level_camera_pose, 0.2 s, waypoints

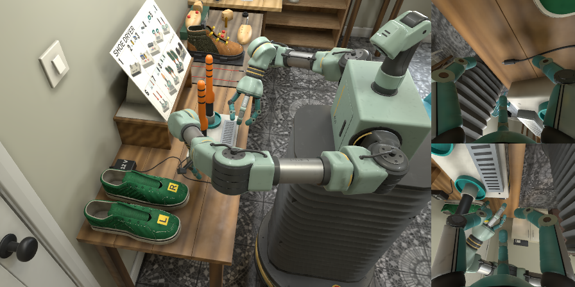R 90 769 831, -28 80 -53, 75 -17 -65, 46, tips 0 -31 147, 27 15 146, -27 16 146. L 5 882 677, 40 91 -10, -88 41 22, 107, tips 0 64 147, 52 -30 147, -53 -31 147. Base. Camera 951, 1 73 68, 100 -1 0
R523692458472580447575483435046t500500500i500500500m500500500 L501720419540591490412541522107t500500500i500500500m500500500 B500500500

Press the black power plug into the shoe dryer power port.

L501721419539592489412540525090t500493500i490506500m509505500
